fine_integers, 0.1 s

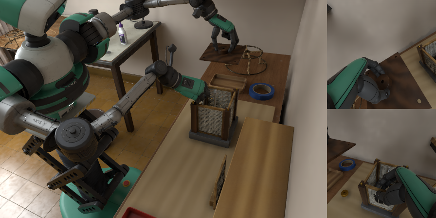R 524 226 974, 4 53 -84, 100 -1 5, 1, tips 15 39 124, 24 55 126, 6 55 125, -9 40 63, -21 40 56. L 551 438 1064, 1 0 -100, -100 -9 -1, 37, tips 15 -21 124, 23 -73 126, 6 -73 125, -10 -43 56, -22 -42 51. Base. Camera 771 -498 1533, -39 67 -63, 90 43 -10
52387,22608,97417,-19120,-19262,-6037,138,1511,3887,12445,2390,5533,12552,644,5518,12533,-950,3983,6264,-2111,3969,5624,55118,43797,106408,-23168,21118,-168,3714,1533,-2093,12448,2338,-7270,12558,627,-7344,12540,-977,-4272,5609,-2184,-4200,5053,0,0,0

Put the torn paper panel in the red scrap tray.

52379,22608,97441,-19117,-19263,-6042,43,1688,5213,12029,2190,4872,12265,546,4842,12232,-950,3983,5964,-2025,4041,5475,55093,43775,106461,-23165,21116,-167,2169,1566,-3103,12254,2262,-6759,12462,627,-6821,12415,-987,-4295,5605,-2153,-4200,5045,1,3,-1
